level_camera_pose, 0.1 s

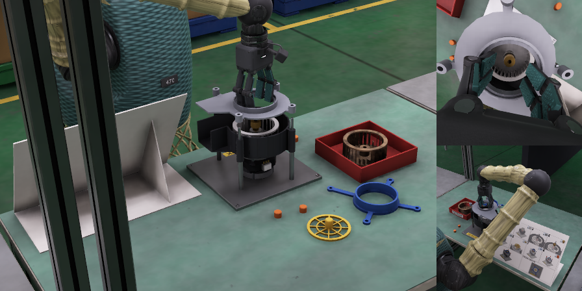R 58 768 1611, 0 100 0, -70 0 -71, 61. Base. Camera 987, -2 49 87, 100 4 0
R514692653500600500430500429061 B500500500

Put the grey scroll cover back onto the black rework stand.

R514694653499600500430500429062
